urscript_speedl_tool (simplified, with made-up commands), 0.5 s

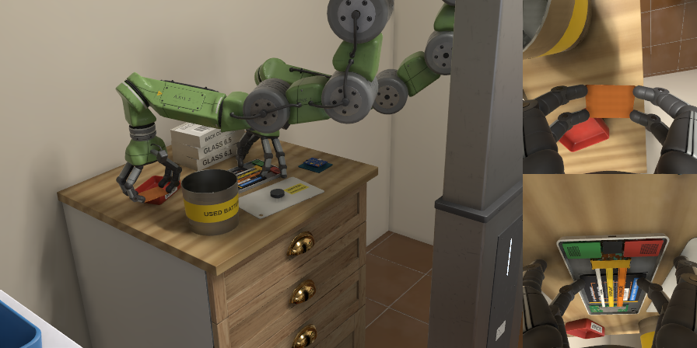R -54 717 1620, -22 96 -18, 64 0 -77, 126, tips 19 -89 138, 18 90 139, -18 48 146, -18 -46 146. L -298 671 1387, 1 100 0, -80 1 -59, 55, tips 18 36 134, 18 -35 133, -18 -35 132, -18 35 133. Base. Camera 1628, -2 41 91, 100 6 0

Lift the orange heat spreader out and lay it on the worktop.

right: speedl(in_tool([0.000, 0.000, 0.000, 0.00, 0.00, 0.00]), a=5)
right: rq_move(1)
right: set_thumb([0.000, 0.000, 0.000])
right: set_index([0.000, 0.000, 0.000])
right: set_middle([0.000, 0.000, 0.000])
right: set_ring([0.000, 0.000, 0.000])
left: speedl(in_tool([0.001, 0.014, 0.109, 0.01, 0.00, -0.08]), a=5)
left: rq_move(174)
left: set_thumb([0.000, 0.000, 0.000])
left: set_index([0.000, 0.000, 0.000])
left: set_middle([0.000, 0.000, 0.000])
left: set_ring([0.000, 0.000, 0.000])
set_base([0.000, 0.000, 0.000])
